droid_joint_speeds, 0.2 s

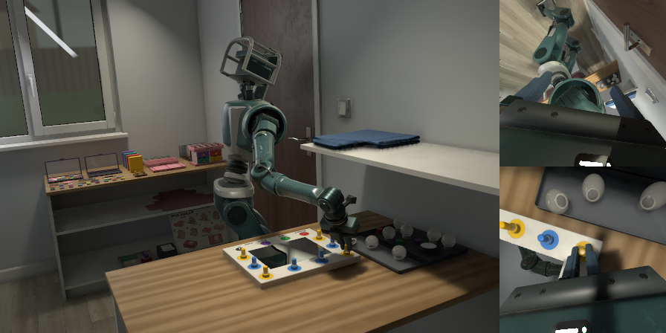R joints -28 58 51 52 -94 93 -104, 209 -689 52, 35 34 -87, 72 -69 2, 12. L joints 153 -6 76 126 20 104 126, 100 365 416, 14 -57 -81, 84 -37 40, 110. Torso joints 383. Base. Camera -273 -1961 618, 14 97 -21, 99 -15 -6

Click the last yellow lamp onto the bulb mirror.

[0.00, -0.01, -0.01, -0.01, 0.00, -0.02, -0.03, 1.00, 0.00, -0.01, 0.00, 0.00, 0.00, 0.01, 0.00, 0.00, -0.002, 0.000, 0.000, 0.00]
